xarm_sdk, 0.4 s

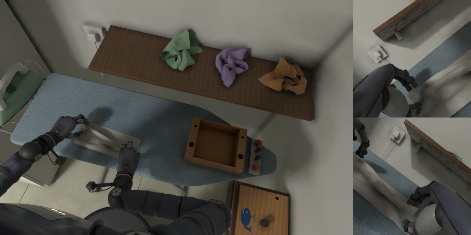R 401 -49 905, 49 11 -86, 86 9 50, 30, tips 15 25 124, 23 70 125, 6 70 125, -10 40 66, -21 39 59. L 465 168 905, 46 -20 -86, -83 24 -50, 29, tips 15 -25 124, 23 -70 126, 6 -70 125, -10 -40 66, -21 -39 60. Base. Camera 120 -253 1833, 47 5 -88, 22 -97 7
right.set_servo_cartesian([400.7, -49.2, 904.9, 149.9, -2.9, 97.8])
right.set_gripper_position(263)
right.move_thumb(15.0, 25.3, 123.9)
right.move_index(23.4, 69.6, 125.2)
right.move_middle(6.4, 70.4, 125.0)
right.move_ring(-9.9, 40.2, 66.1)
right.move_little(-21.3, 38.8, 59.2)
left.set_servo_cartesian([464.5, 168.4, 904.9, -149.8, -2.9, -108.0])
left.set_gripper_position(261)
left.move_thumb(15.0, -25.4, 124.2)
left.move_index(23.3, -70.1, 125.8)
left.move_middle(6.4, -69.7, 124.9)
left.move_ring(-9.8, -39.9, 65.9)
left.move_little(-21.4, -38.8, 59.8)
base.move(0.0, 0.0, 0.0)

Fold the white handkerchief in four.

right.set_servo_cartesian([400.8, -52.3, 928.3, 156.3, -3.0, 100.6])
right.set_gripper_position(311)
right.move_thumb(14.9, 21.0, 124.6)
right.move_index(23.5, 69.5, 125.2)
right.move_middle(6.1, 70.7, 125.1)
right.move_ring(-10.0, 40.3, 65.6)
right.move_little(-21.0, 38.8, 59.2)
left.set_servo_cartesian([462.9, 171.8, 926.8, -156.1, -2.7, -109.1])
left.set_gripper_position(312)
left.move_thumb(15.0, -20.6, 124.8)
left.move_index(23.7, -70.3, 125.3)
left.move_middle(6.5, -69.6, 124.9)
left.move_ring(-9.8, -39.8, 65.9)
left.move_little(-20.5, -39.2, 59.4)
